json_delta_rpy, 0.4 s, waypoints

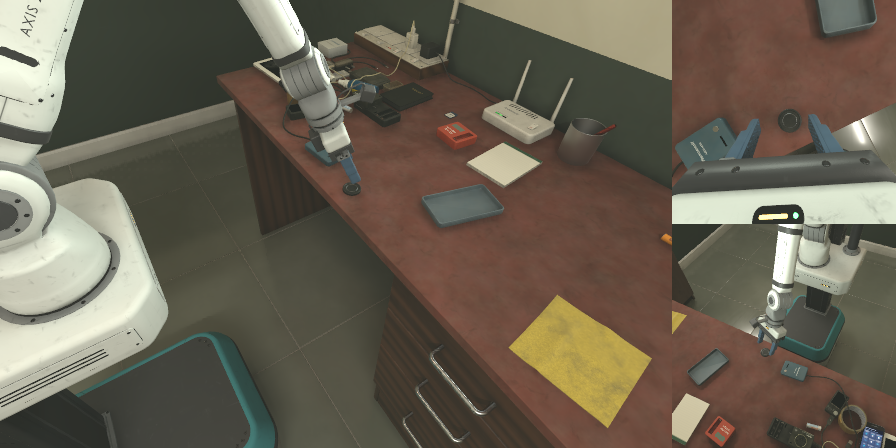R 591 27 60, 36 -13 -92, -37 -93 -1, 64. Camera 215 -492 551, 38 58 -72, 84 -54 1

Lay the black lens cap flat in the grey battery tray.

{"arm": {"position": {"x": 0.0, "y": -9.4, "z": -43.6}}}
